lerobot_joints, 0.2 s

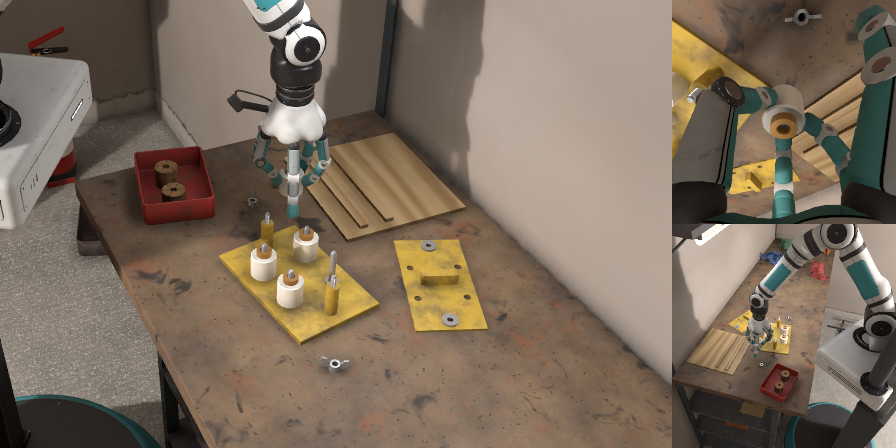R joints -29 33 114 1 32 3, 477 235 98, 0 1 -100, 90 43 0, 32, tips 0 -24 146, 89 -29 145, 14 20 146, -15 20 146, -94 -30 144. Torso joints 749. Base. Camera 583 -946 948, -2 78 -62, 100 7 7
{"j1.pos": -29.1, "j2.pos": 33.1, "j3.pos": 114.3, "j4.pos": 0.9, "j5.pos": 32.2, "j6.pos": 2.8, "grip.pos": 20, "thumb_x.pos": 0.0, "thumb_y.pos": -23.6, "thumb_z.pos": 146.1, "index_x.pos": 89.1, "index_y.pos": -28.8, "index_z.pos": 144.6, "middle_x.pos": 14.1, "middle_y.pos": 19.8, "middle_z.pos": 145.8, "ring_x.pos": -14.8, "ring_y.pos": 19.7, "ring_z.pos": 146.5, "little_x.pos": -94.4, "little_y.pos": -30.4, "little_z.pos": 143.6, "t1.pos": 749.1, "forward.pos": 0.0, "left.pos": 0.0, "turn_left.pos": 0.0}

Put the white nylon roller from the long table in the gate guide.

{"j1.pos": -21.9, "j2.pos": 31.9, "j3.pos": 113.7, "j4.pos": 0.2, "j5.pos": 34.4, "j6.pos": 7.8, "grip.pos": 11, "thumb_x.pos": 0.0, "thumb_y.pos": -3.3, "thumb_z.pos": 135.2, "index_x.pos": 88.8, "index_y.pos": -28.7, "index_z.pos": 144.8, "middle_x.pos": 3.3, "middle_y.pos": 4.8, "middle_z.pos": 136.4, "ring_x.pos": -3.2, "ring_y.pos": 3.8, "ring_z.pos": 136.4, "little_x.pos": -98.7, "little_y.pos": -32.3, "little_z.pos": 140.2, "t1.pos": 749.1, "forward.pos": -0.1, "left.pos": 0.2, "turn_left.pos": 0.0}
